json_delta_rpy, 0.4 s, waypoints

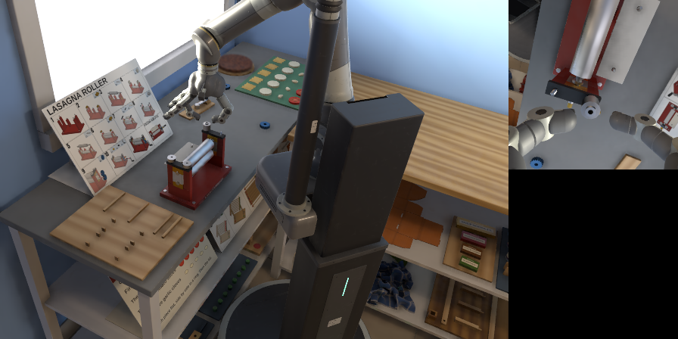R 409 239 1041, 1 2 -100, 53 85 2, 36, tips 0 -31 158, 30 121 160, 0 29 161, -30 125 157. Base. Camera -829 659 1870, 71 -35 -62, -39 -92 8

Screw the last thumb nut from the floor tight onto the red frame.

{"arm": {"position": {"x": -0.3, "y": -0.9, "z": 1.9}, "rotation": {"roll": -0.1, "pitch": 0.1, "yaw": 0.0}, "thumb": {"thumb_x": 0.0, "thumb_y": -0.9, "thumb_z": 1.5}, "index": {"index_x": 0.0, "index_y": 2.6, "index_z": -2.7}, "middle": {"middle_x": 0.0, "middle_y": 1.1, "middle_z": 1.0}, "ring": {"ring_x": 0.0, "ring_y": 0.4, "ring_z": 0.2}}, "base": {"forward": 0.2, "left": 0.0, "turn_left": 0.0}}
